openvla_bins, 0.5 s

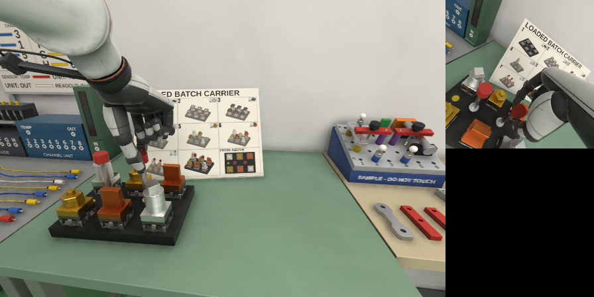R -184 22 469, 1 91 41, 10 -41 91, 16, tips 12 40 176, 33 92 178, 9 63 98, -14 59 88, -31 58 79. Base. Camera 1180, -1 -92 -40

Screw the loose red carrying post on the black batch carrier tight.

128 128 128 128 128 128 0 132 139 128 126 117 127 128 128 128 128 128 128 128 128 128 128 128 128
